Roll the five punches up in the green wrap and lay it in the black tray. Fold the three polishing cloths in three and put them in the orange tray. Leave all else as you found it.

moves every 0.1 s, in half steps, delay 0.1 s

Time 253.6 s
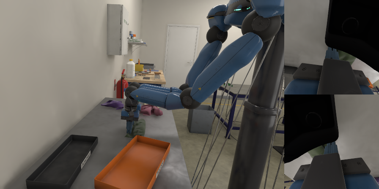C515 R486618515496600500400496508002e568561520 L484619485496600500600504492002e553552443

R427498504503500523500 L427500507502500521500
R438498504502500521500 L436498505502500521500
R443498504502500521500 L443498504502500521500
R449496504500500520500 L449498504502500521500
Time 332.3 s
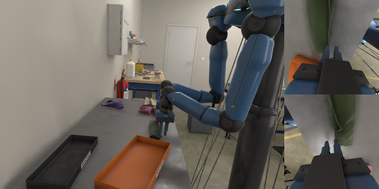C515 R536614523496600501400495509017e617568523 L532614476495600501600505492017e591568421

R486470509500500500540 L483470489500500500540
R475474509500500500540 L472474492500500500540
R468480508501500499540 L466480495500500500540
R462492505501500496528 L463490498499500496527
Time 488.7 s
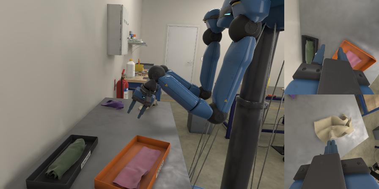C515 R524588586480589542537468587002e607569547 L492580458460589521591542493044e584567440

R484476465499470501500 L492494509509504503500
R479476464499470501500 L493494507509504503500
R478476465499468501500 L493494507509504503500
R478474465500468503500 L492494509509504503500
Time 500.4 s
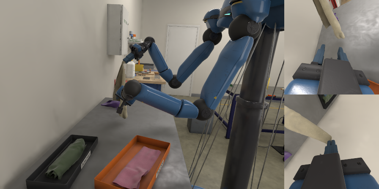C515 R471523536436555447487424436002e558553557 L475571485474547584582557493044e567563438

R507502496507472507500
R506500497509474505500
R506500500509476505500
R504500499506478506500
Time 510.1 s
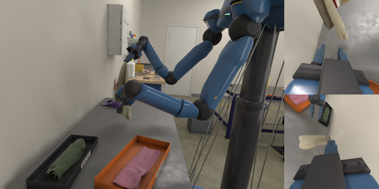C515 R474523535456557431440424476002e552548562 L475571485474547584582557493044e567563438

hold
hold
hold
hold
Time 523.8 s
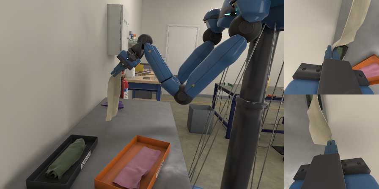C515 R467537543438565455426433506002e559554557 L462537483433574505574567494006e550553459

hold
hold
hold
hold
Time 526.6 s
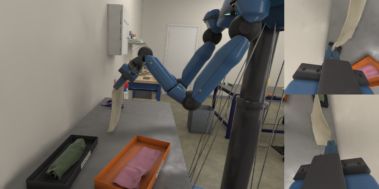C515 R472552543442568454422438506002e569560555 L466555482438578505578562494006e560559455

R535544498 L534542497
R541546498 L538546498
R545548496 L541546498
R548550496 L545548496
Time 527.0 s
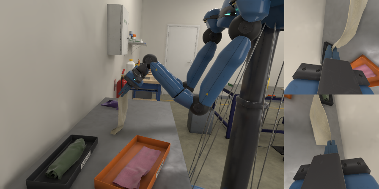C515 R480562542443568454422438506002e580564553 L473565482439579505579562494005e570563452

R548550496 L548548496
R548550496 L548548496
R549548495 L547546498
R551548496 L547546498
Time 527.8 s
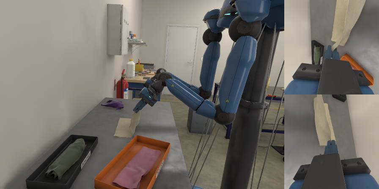C515 R503585540442568454422438506002e612568545 L495586480439579505578562494006e598569439

R549544498 L549542498
R549542498 L549540498
R548540496 L548538496
R551540496 L549538495
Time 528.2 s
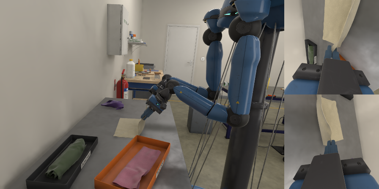C515 R513593540442568454422438506002e621567542 L505595479439579505579562494006e606568434

R554540496 L552538495
R557540496 L555538497
R557538496501502499500 L557538496
R551534496 L551534496
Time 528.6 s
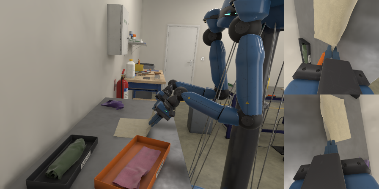C515 R525602539443568454422438506002e633564537 L516603478439579505578562494006e614566426

R534522497 L542528496
L527518498
hold
hold
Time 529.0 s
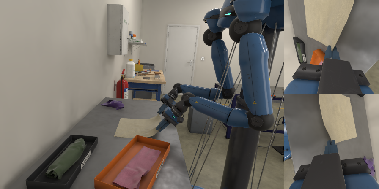C515 R532607538442568455422438506002e639562533 L525609477438579505578562494006e619564419

R500500500
hold
hold
hold
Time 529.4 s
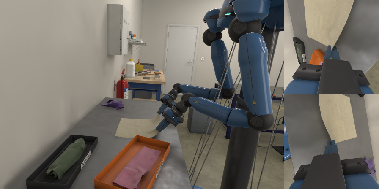C515 R532607538443568455422438506002e639562533 L525609478439579505579562494006e619564419

hold
hold
hold
hold
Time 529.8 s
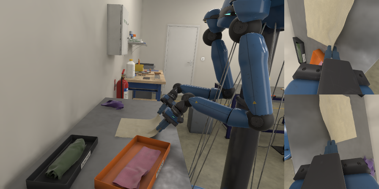C515 R532607538443568455422438506002e639562533 L525609478439579505579562494006e619564419

hold
hold
hold
hold
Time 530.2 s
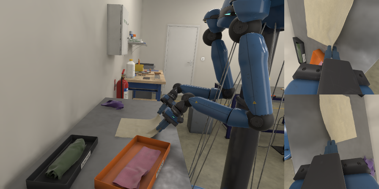C515 R532607538443568455422438506002e639562533 L525609478439579505579562494006e619564419

hold
hold
hold
hold
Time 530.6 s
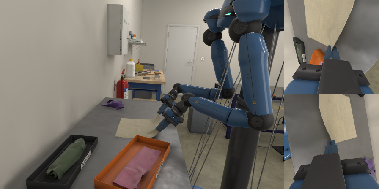C515 R532607538443568455422438506002e639562533 L525609478439579505579562494006e619564419

hold
hold
hold
hold
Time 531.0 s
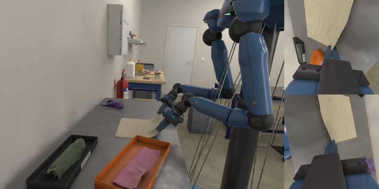C515 R532607538443568455422438506002e639562533 L525609478439579505579562494006e619564419

R494496500499498496500 L497496500500500497500
R489492500500498492500 L494490500500498492500
R483486500500496486500 L490484502500496486500
R477484500500494480500 L487482499498494482500
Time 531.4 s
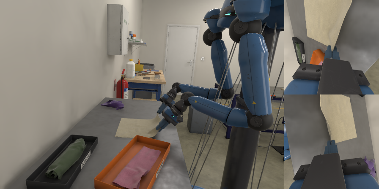C515 R531606538446571454419442505002e635563536 L525608478442581505581558495006e617565422

R472484501501494479500 L484482499498494479500
R472486501501496479500 L483486500498496479500
R475488501500498480500 L483490500497498480500
R475490501498500482500 L483494500498500482500
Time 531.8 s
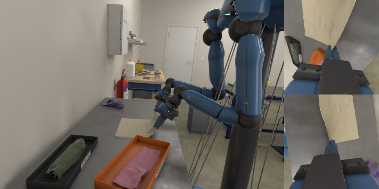C515 R525602538459578453411455502002e623567542 L521604478455589502589545497006e609567431

R475490501501500482500 L483494500500500483500
R473492499502500483500 L482494499500500483500
R472494501502502483500 L479496499498500482500
R472494501502502483500 L477496500498500482500
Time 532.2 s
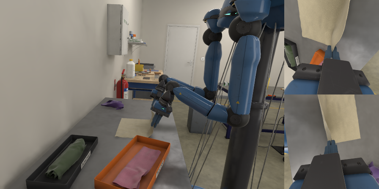C515 R519601538470583453406467502002e611568546 L517603478467594501594533497006e601568437

R472496501502500483500 L477498500500500483500
R473498499502500483500 L477500500500500483500
R472502501502500483500 L477502500500498483500
R472506501502500483500 L477504498500500483500
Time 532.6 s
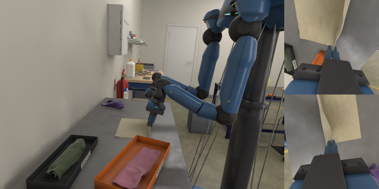C515 R513600538479587455402478503002e601568548 L513603478478598501598522496006e593568442

R472510501502500483500 L477508498500500483500
R472514501502500483500 L476512499500500483500
R472516501501500484500 L476514499498500484500
R472518501501500484500 L476516499500500486500
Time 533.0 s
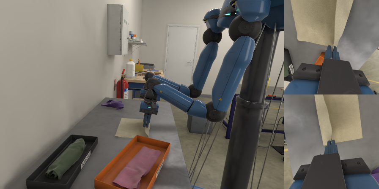C515 R507602538491590456400491502002e589567550 L507605478491600500600509496006e583567446

R475520501501502484500 L480518500500500486500
R477522500503502486500 L480520500500500486500
R479524499503500486500 L482522499500500486500
R479526499501500484500 L484524499500500486500
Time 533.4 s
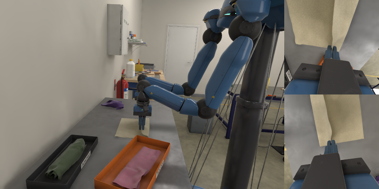C515 R501607538501590457400503503002e579564551 L503609478502600500600498496006e574565449

R480530500501500484500 L484526499500500486500
R483532500503500486500 L486528500500500486500
R487526499503500489500 L489522500500500489500
R492518500501500493500 L493514499500500492500
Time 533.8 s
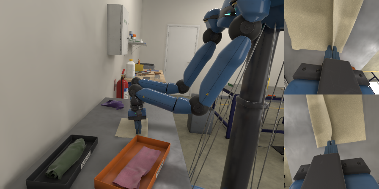C515 R497614538512590458401514503002e569560552 L499615477514599499599486496006e566562451

L499508499
hold
hold
hold
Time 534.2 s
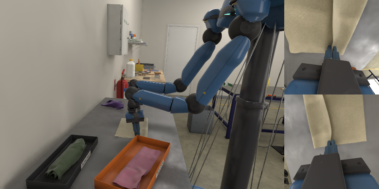C515 R496616538515590459402517503002e566559552 L498617477518598499598482496006e563561451

R500500500
hold
hold
hold
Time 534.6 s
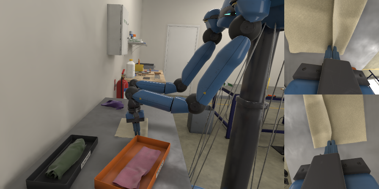C515 R496616538514590459402517503002e567559552 L498617477517598499598483496006e563561451

hold
hold
hold
hold
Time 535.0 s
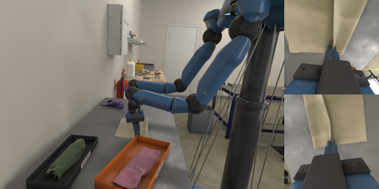C515 R496616538514590459402517503002e567559552 L498617477517598499598483496005e563561451

hold
hold
hold
hold
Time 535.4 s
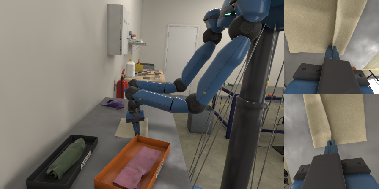C515 R496616538514590459402517503002e567559552 L498617477517598499598483496005e563561451

hold
L500498500501498501500
hold
hold
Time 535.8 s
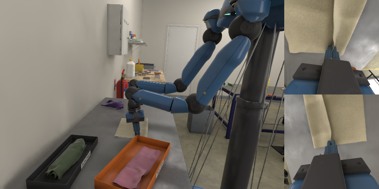C515 R496616538514590459402517503002e567559552 L498617477517598500598483497005e563561451

hold
hold
L500500500
hold
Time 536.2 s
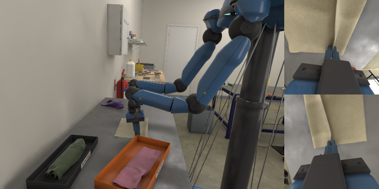C515 R496616538514590459402517503002e567559552 L498617477517598500598483497005e563561451

R500500500500500500514 L500500500500500500511
hold
hold
R500500500
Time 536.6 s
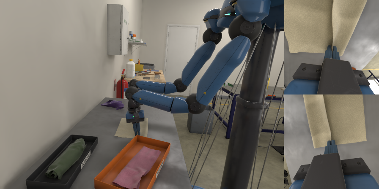C515 R496616538514590459402517503014e567559552 L498617477517598500598483497016e563561451

hold
hold
R499500501
R496500501503500500500 L496500499499498501500
R494500500504498501500 L491500497
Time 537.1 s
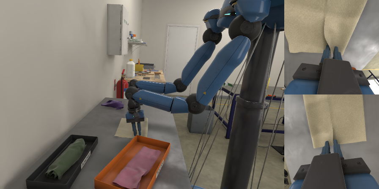C515 R495617538514590459402517503016e566559552 L498617477517599500598483497016e563561451

R492500500507498501500 L486500500500500503500
R489500500509498503500 L480500500500500506500
R484500499511498503500 L477500500502500507500
R482500499513498504508 L475498501502500507508
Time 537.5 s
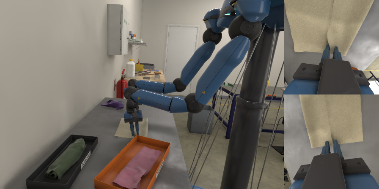C515 R493617538514592464401516502016e565558551 L494617477514599499599486498016e562560452

R479494499513498507500 L472492503499500507500
R476488496514498508500 L470486505500500508500
R473480493514500508500 L469480503500500508500
R471476489514500508500 L465474502500500508500
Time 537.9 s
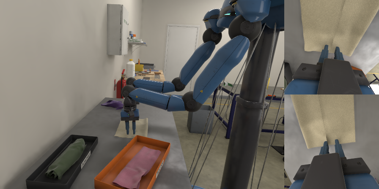C515 R487614538509597475401510503024e562557549 L487615478508600500600492497024e558558453

R469476489517498508500 L463476504500500508500
R467482491517498505500 L465482505500500506500
R466496489516500504500 L462492505
R463506489514500503500 L460504504
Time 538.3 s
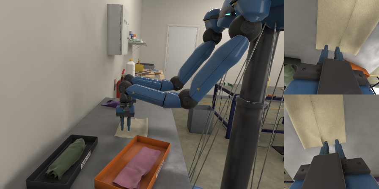C515 R481611536505599486400506503024e559555546 L480611479504600500600496497024e555556454

R464514491516500501500 L458514504500502500500
R464518491516500501500 L460516504
R470516494511500500500 L468514502
R479512496507500501500 L479510502
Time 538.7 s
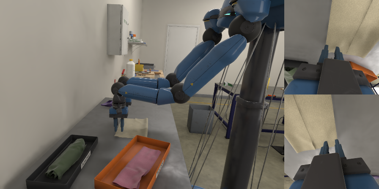C515 R473614534505600497400505503024e551549542 L471614480504600500600496497024e546550456

R489506497504500501500 L490504502
hold
hold
hold
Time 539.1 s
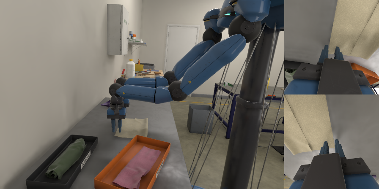C515 R471615533505600500400505503024e547546541 L469615480504600500600496497024e543548456

R500504500 L499504501
R500508500 L499510501
R500512500500502500500 L499514501
R499514501 L499516501500502500500
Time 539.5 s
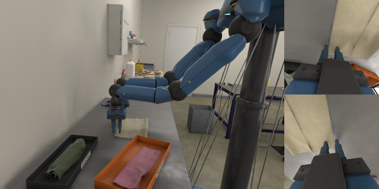C515 R471617533505600500400505504024e547546541 L469617480504600500600496497024e542547457

R499512501 L499514501
R500508500 L500510500
L500504500
hold
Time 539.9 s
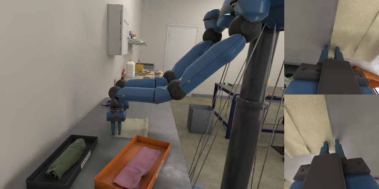C515 R471619534505600500400505504024e546545541 L469619480504600500600496496024e541547457

R500500500
hold
hold
R500500500 L500502500
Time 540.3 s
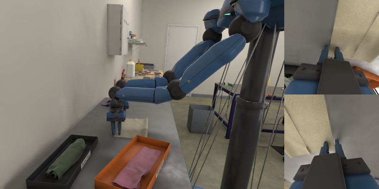C515 R471619533505600500400505504024e546545541 L469619480504600500600496496024e541547457

R501502499 L500504500
R501502499 L501506499
R500504500500500500497 L501506499500500500497
R501504501 L503504500
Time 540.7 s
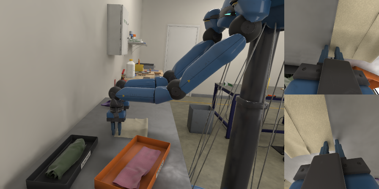C515 R471620533504600500400504504024e546545541 L469620480504600500600496496024e541546457

R504504501 L506504500500500500494
R506504500500500500494 L506506500
R507504498500500500490 L506506500500500500495
R506504500 L507504498
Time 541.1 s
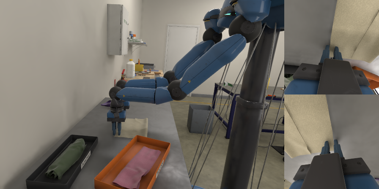C515 R471620533504600500400504504014e547546541 L469620480504600500600496496014e542547457

R507506501500500500495 L507506498500500497496
R507506501 L507506498
R507506501500500500495 L507506498500500500494
R507506501500500500495 L507506498500500500494
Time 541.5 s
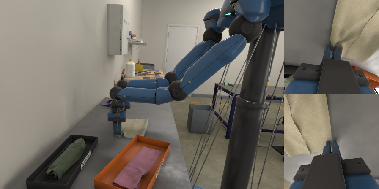C515 R472619533503600500400503504005e548547541 L470619480504600500600496496008e542548457

R508510500 L508508500
hold
R503506500
L501508499
hold
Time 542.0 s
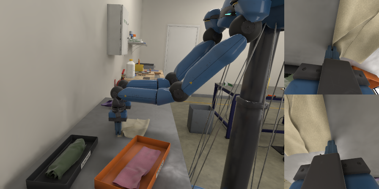C515 R473619533503600500400503504000e550548541 L471619480504600500600496496004e544549456

R500504500
L501506499
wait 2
R501502501500500500514 L501504499499500501510
R501498501500502500500 L500502497
R500492500500504500500 L497498497500500503500
R499488499500504503536 L494494497501500504526
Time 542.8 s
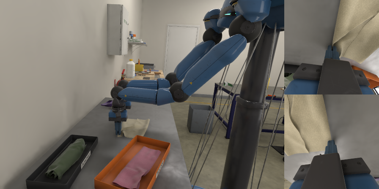C515 R474619533503600500400503505000e550548541 L471619480504600500600496496004e544549456

R503488497500504503500 L496490499500502503500
R506488497 L494486500500504503500
R506488497500504503500 L493486502500504503500
R506488497 L494488500500504503500
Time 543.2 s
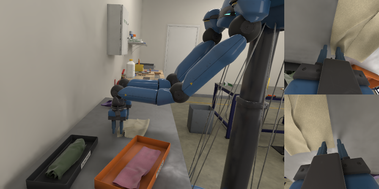C515 R474616533502600500400502508036e553550541 L470617480501600500600499494030e545550456

R506492497 L494488500
R506494497500502500500 L494492500
hold
hold
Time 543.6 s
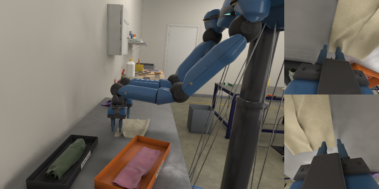C515 R475615532501600500400501510036e554551541 L468615480500600500600500492030e544549456

hold
R499504501 L501504501500502500506
R499510501500500503500 L501510501
R497514500 L500516503500502503500
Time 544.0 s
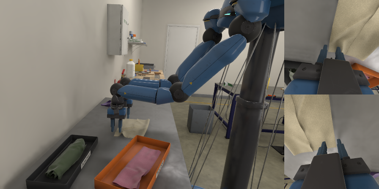C515 R475616532500600500400500510036e554551541 L468615480500600500600500492031e544549456

R497518500500500503500 L500518506500504503500
R497514500 L500516506
R500512500501500501500 L500510503
L500506500
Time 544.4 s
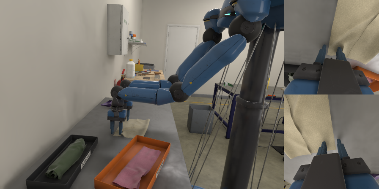C515 R474619532499600500401499510036e554551541 L468619481499600500599501490036e544549457

L500502500
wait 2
R500502500 L500502500
R500504500 L500504500
R500506500 L500504500
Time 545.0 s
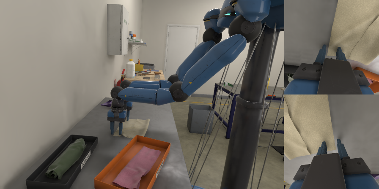C515 R474619532499600500401498510036e554551541 L468619481499600500599501490036e544549457

L500506500
hold
R500508500 L500508500
R501508501499500501496 L503508500500500500497
R503508500
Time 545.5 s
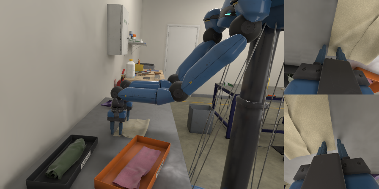C515 R474619532499600501400499510036e554551541 L468619481499600500599501490036e544548457

R503508500500500500493 L504508499500500500493
R506508500 L506508500
R503508500500500500496 L506508500500500500491
R504508499 L504508499
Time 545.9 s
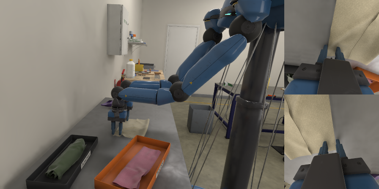C515 R475619532498600500400498510025e555552541 L469619481499600500599501490026e545549457

R503508500500500500495 L504508499501500501495
R506508500
R504508501500500500497 L503508500500500500497
R506508500 L506508500
